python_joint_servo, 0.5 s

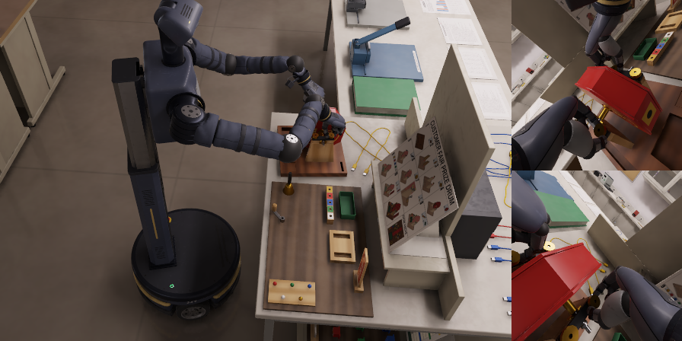R joints 75 17 -90 77 45 -63 63, 648 -16 177, 0 0 -100, 99 13 0, 9, tips 14 29 124, 16 62 125, 6 44 67, -10 40 59, -21 40 53. L joints 43 29 -39 90 48 -72 -1, 610 143 176, -1 1 -100, -81 58 2, 9, tips 16 -29 124, 15 -62 125, 6 -44 66, -10 -40 58, -21 -41 53. Torso joints 755. Base. Camera 45 -1425 1535, 14 67 -73, 98 -18 2
right.servo_j([1.316, 0.301, -1.567, 1.352, 0.777, -1.103, 1.103])
right.gripper.move(0.009)
right.move_thumb(0.014, 0.029, 0.124)
right.move_index(0.016, 0.062, 0.125)
right.move_middle(0.006, 0.044, 0.067)
right.move_ring(-0.010, 0.040, 0.059)
right.move_little(-0.021, 0.040, 0.053)
left.servo_j([0.747, 0.503, -0.673, 1.570, 0.831, -1.255, -0.011])
left.gripper.move(0.009)
left.move_thumb(0.016, -0.029, 0.124)
left.move_index(0.015, -0.062, 0.125)
left.move_middle(0.006, -0.044, 0.066)
left.move_ring(-0.010, -0.040, 0.058)
left.move_little(-0.021, -0.041, 0.053)
torso.move(0.755)
base.move(0.000, 0.000, 0.000)

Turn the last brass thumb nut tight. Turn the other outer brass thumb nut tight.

right.servo_j([1.288, 0.005, -1.503, 1.034, 0.665, -1.651, 1.819])
right.gripper.move(0.000)
right.move_thumb(0.016, 0.040, 0.121)
right.move_index(0.017, 0.050, 0.122)
right.move_middle(0.006, 0.045, 0.063)
right.move_ring(-0.011, 0.042, 0.056)
right.move_little(-0.022, 0.042, 0.051)
left.servo_j([0.961, 0.421, -0.734, 1.112, 1.411, -1.476, -1.130])
left.gripper.move(0.000)
left.move_thumb(0.016, -0.042, 0.120)
left.move_index(0.017, -0.049, 0.121)
left.move_middle(0.006, -0.044, 0.064)
left.move_ring(-0.010, -0.043, 0.056)
left.move_little(-0.021, -0.041, 0.052)
